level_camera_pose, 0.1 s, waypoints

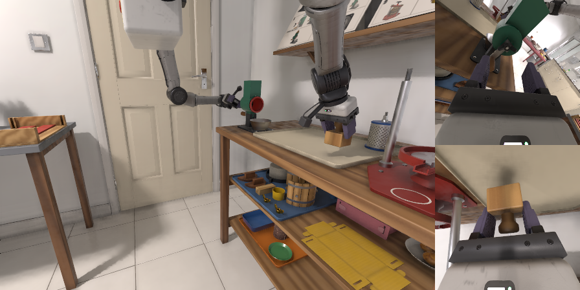R 365 129 582, 44 87 23, -46 0 89, 52. L 113 90 1169, 38 -1 -92, -80 -51 -32, 62. Base. Camera 953, 0 29 96, 100 0 0
R591532395544587523454500589052 L528522542538499408420449468062 B500500500

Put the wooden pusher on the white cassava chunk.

R591531396545586524454500589043 L528522542538499408421448468062 B500499500
